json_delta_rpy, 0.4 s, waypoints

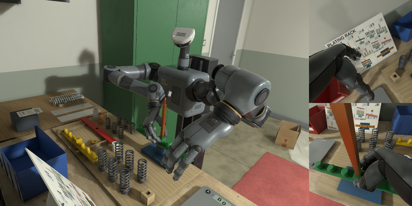R 381 233 1013, -23 57 -79, 97 9 -22, 25, tips 17 25 123, 25 65 125, 6 68 125, -14 43 56. L 561 530 1173, 0 -26 -97, -100 1 0, 96, tips 17 13 122, 29 -106 123, 6 -107 125, -18 -107 121. Camera 898 806 1486, -59 -72 -38, -79 61 6

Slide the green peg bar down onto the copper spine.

{"right": {"position": {"x": 0.3, "y": -0.9, "z": 8.8}, "grip": 0.40, "thumb": {"thumb_x": 0.9, "thumb_y": -7.5, "thumb_z": 0.2}, "index": {"index_x": 1.1, "index_y": 11.4, "index_z": -0.1}, "middle": {"middle_x": 0.0, "middle_y": 9.4, "middle_z": -0.1}, "ring": {"ring_x": 0.0, "ring_y": -1.0, "ring_z": 4.0}}, "left": {"position": {"x": -0.3, "y": 0.0, "z": 0.3}}}
